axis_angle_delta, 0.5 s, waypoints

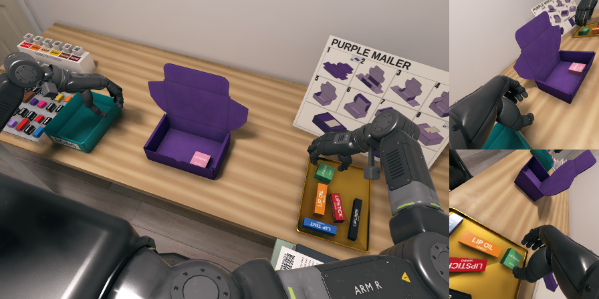R 497 -399 86, 12 -15 -98, 11 98 -14, 52, tips 15 13 124, 21 80 125, 4 81 125, -12 81 121, -27 83 109. L 428 232 144, 0 -28 -96, -86 49 -14, 36, tips 15 -21 124, 21 -72 125, 4 -72 125, -12 -73 122, -28 -75 109. Base. Camera 9 -253 754, 54 18 -83, 33 -94 2

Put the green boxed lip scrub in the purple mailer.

right position: 0.3 -0.7 -5.6; rotation: -0.64 -0.19 -0.74 0.6; gripper: 5.2; thumb: 0.0 0.1 0.0; index: 0.0 0.1 0.0; middle: 0.0 0.0 0.0; ring: 0.0 0.0 0.0; little: 0.0 0.0 0.0
left position: 0.0 0.0 0.0; rotation: -0.62 0.76 -0.17 0.1; thumb: 0.0 0.0 0.0; index: 0.0 0.0 0.0; middle: 0.0 0.0 0.0; ring: 0.0 0.0 0.0; little: 0.0 0.0 0.0
base: 0.0 0.0 0.0
